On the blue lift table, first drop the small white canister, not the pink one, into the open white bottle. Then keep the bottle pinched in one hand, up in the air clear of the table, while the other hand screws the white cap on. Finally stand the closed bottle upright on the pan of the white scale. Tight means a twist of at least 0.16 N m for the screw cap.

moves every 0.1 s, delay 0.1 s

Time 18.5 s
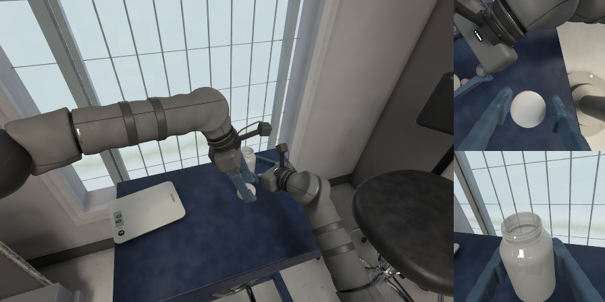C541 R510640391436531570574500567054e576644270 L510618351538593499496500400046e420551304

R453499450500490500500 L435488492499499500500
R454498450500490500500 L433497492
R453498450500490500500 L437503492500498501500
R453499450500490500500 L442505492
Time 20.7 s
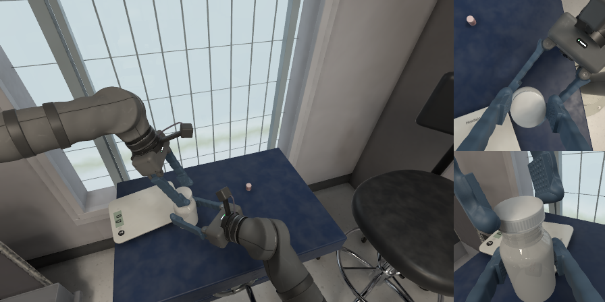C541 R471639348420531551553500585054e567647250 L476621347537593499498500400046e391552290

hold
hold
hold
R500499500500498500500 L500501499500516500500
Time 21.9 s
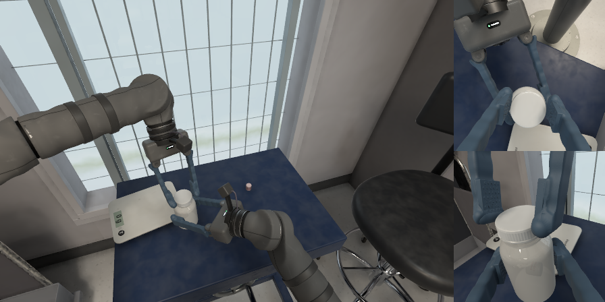C541 R470639348414531540542500591054e574646259 L475623344513593465406500465046e416558303

R499499499500492500500 L494502500500574500500
R499499499500492500500 L494501501500574501500
R500499499500492500500 L495501503500574501500e519502504
R500499499500492500500 L496501504500574501500e509498502
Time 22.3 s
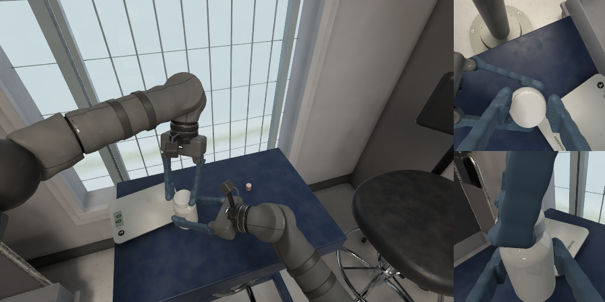C541 R470639348411531532534499594054e578644265 L473623344483593467411500547046e427559306

R500499499500492500500 L496502505500574500500e498496500
R499499499499492500500 L497502505499574500500e488504498
R499499499499493499500 L498501505500574500500e480512495
R499499499499493500500 L499502505500574501500e473524492
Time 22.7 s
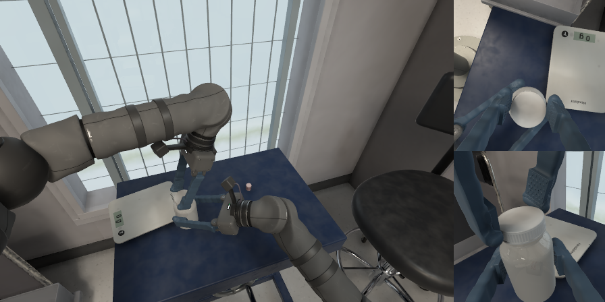C541 R470639348408531524525499597054e581642271 L472623346464593491476500597046e425559305

R500499499500493500500 L500502505500574501500e467531489
R500500499500493500500 L502502505500574501500
R500499499499493499500 L503502505500574500500
R500499499499493500500 L504502504500572500500e470574471
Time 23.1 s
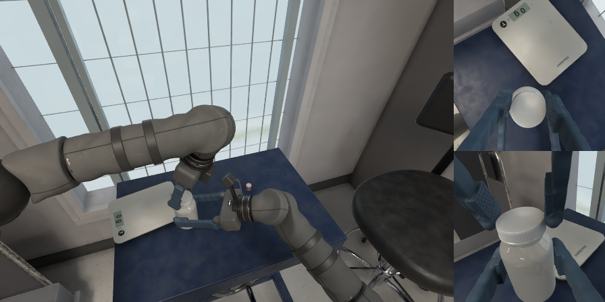C541 R470639347406531516516499599054e583641276 L472623348469593521556500583046e414572301

R499499499500493500500 L504502503500569500500e477578466
R499499499500493500500 L504502502501567501500e485574463
R499499499500494500500 L504502501501567500500e490565463
R499500499500494500500 L504502500501568500500e493554466
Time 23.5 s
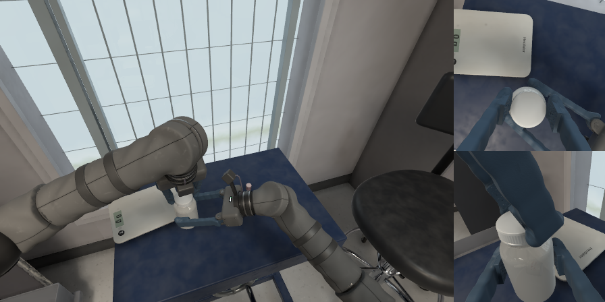C541 R470639347405532508508499600054e584639281 L474623349493593537598500518046e408596290

R499500499500494500500 L504502499501569500500e496541472
R500500499500493501500 L504502498501568500500e499529479
R500499499500493501500 L504502497501565500500e502518488
R501499499500494501500 L503501497501557500500e505510495
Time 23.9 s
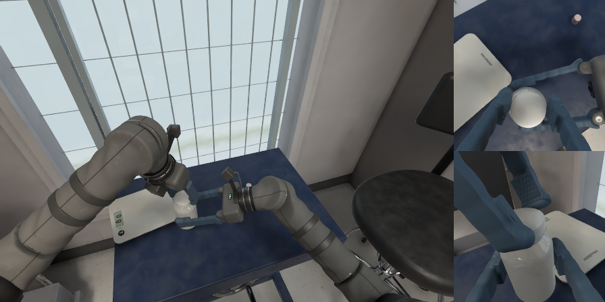C541 R470639347405532500500500600054e584637285 L475624348521593531583500444046e407606282

R501499500500495500500 L502501497500548500500e506504500
L502501498500535499500e505501502
hold
hold
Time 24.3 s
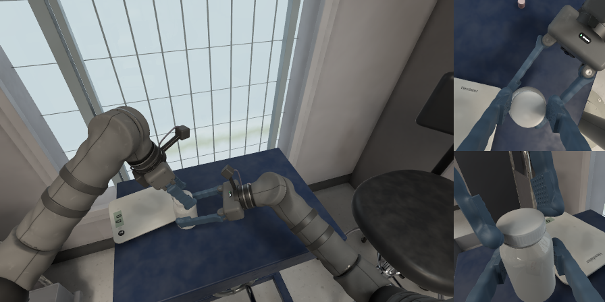C541 R470639347405532497497500600054e585637286 L476624348533593517547500412046e408607282

R500499498
L500501499
hold
L500501499500504500524
hold
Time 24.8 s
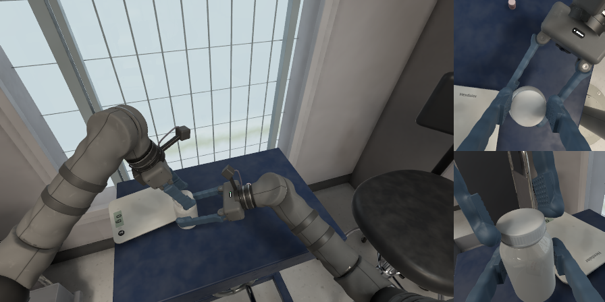C541 R470639347405532498498500600054e585637286 L476624347534593516544500410046e408607282

hold
L500501500
hold
R500501501500499500500
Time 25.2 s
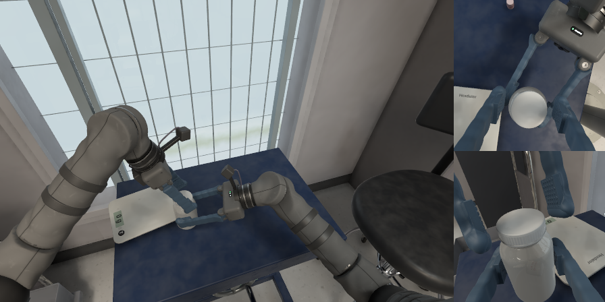C541 R470638346405532495495500600054e585636287 L476624347534593515542500409070e408607282

R500500500 L500498500
L498488499
L495477497
L490465495501499500500
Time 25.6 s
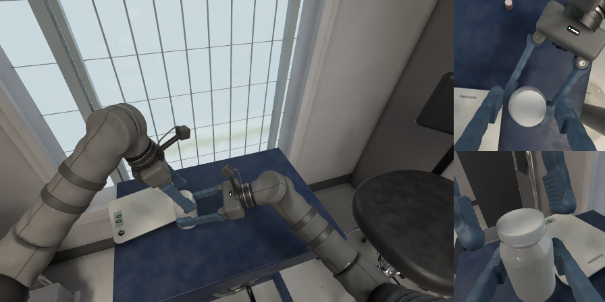C541 R470639346405531495495500600054e585636287 L475621347535593515541500409070e407605283

R498500501500501500500 L486459492501498498500
R489500508500504500500 L480458488502497496500e472477498
R477500516500509500500 L475459484502496494500e469484490
R464500525500514500500 L470464480504494492500
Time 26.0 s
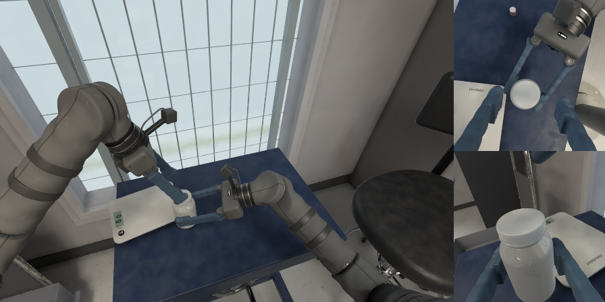C541 R467639348405531498498500600054e582637288 L469607344537591519544501410070e398597283

R455500531500518500500e453512495 L467468477505493490500
R450502536500521500500e443512493 L464474474506491489500
R447504537500523500500 L462479472506491488500
R450509536501522500500 L462483473506491488500
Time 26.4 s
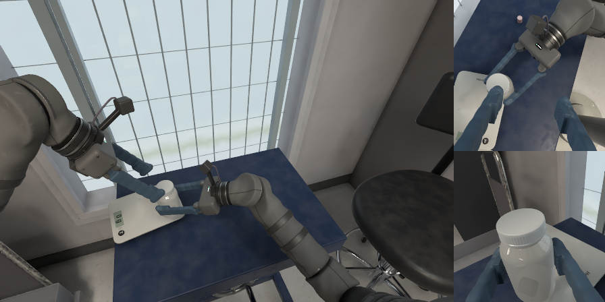C541 R449640361407531521522500597054e565641286 L456597334547583530553501415070e386599272

R455513532501520500500 L464485474506491489500
R464518526501516499500 L468486477506492491500
R472519519500513499500 L473488481506493492500e485514463
R483514511 L482492487e492511476
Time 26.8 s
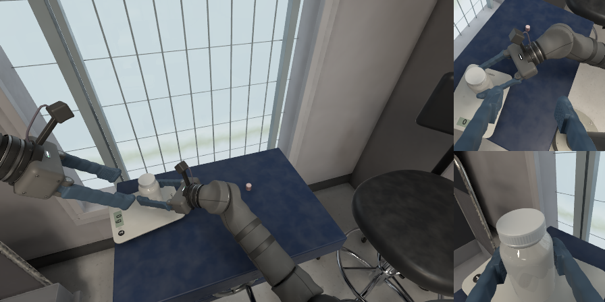C541 R438644369412531536538500593054e548642283 L447593328551576539560501420070e378604257

R492508506
hold
hold
hold
